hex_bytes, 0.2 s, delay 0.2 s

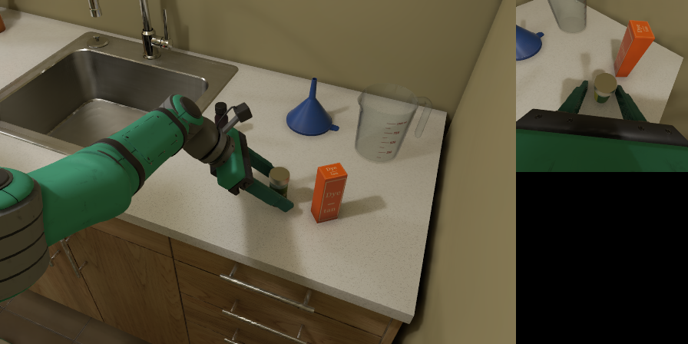R 64 650 610, 70 71 10, 14 0 -99, 67. Camera 678, 2 70 71, 100 -2 0

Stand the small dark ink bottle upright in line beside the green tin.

80E7C35D68047EB8035FD
